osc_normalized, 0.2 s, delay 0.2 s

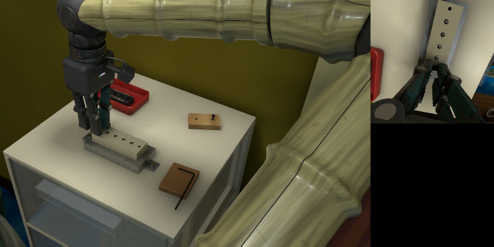R 499 101 935, 0 0 -100, -100 5 0, 13. Camera 15 -325 1446, 71 33 -63, 47 -88 7

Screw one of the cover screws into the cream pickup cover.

[-0.034, -0.023, -0.001, 0.009, 0.004, 0.671, 0.77]
